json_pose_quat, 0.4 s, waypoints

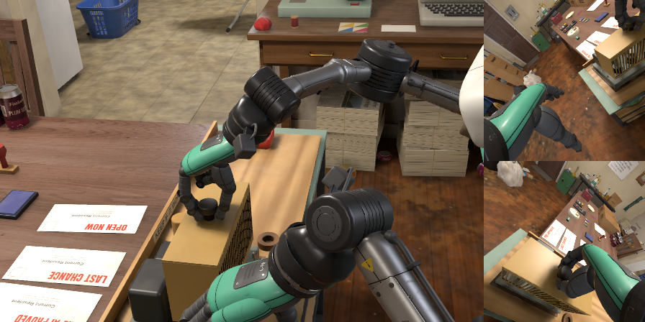R 621 37 217, 0 0 -100, 100 2 0, 16, tips 16 31 124, 24 62 125, 6 61 125, -10 43 56, -22 41 51. L 491 311 246, 0 0 -100, -100 0 0, 96, tips 15 12 123, 21 -106 124, 4 -106 125, -13 -107 122, -28 -104 102. Base. Camera 364 740 749, 23 -83 -51, -97 -23 -6
{"right": {"position": [0.621, 0.037, 0.217], "rotation": [0.001, -0.701, -0.713, -0.001], "gripper": 0.016, "thumb": [0.016, 0.031, 0.124], "index": [0.024, 0.062, 0.125], "middle": [0.006, 0.061, 0.125], "ring": [-0.010, 0.043, 0.056], "little": [-0.022, 0.041, 0.051]}, "left": {"position": [0.491, 0.311, 0.246], "rotation": [0.001, 0.707, -0.707, 0.000], "gripper": 0.096, "thumb": [0.015, 0.012, 0.123], "index": [0.021, -0.106, 0.124], "middle": [0.004, -0.106, 0.125], "ring": [-0.013, -0.107, 0.122], "little": [-0.028, -0.104, 0.102]}, "base": [0.000, 0.000, 0.000]}

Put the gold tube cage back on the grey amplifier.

{"right": {"position": [0.622, 0.035, 0.203], "rotation": [-0.002, -0.703, -0.711, -0.002], "gripper": 0.002, "thumb": [0.018, 0.045, 0.120], "index": [0.022, 0.055, 0.123], "middle": [0.006, 0.055, 0.123], "ring": [-0.010, 0.043, 0.055], "little": [-0.021, 0.040, 0.052]}}
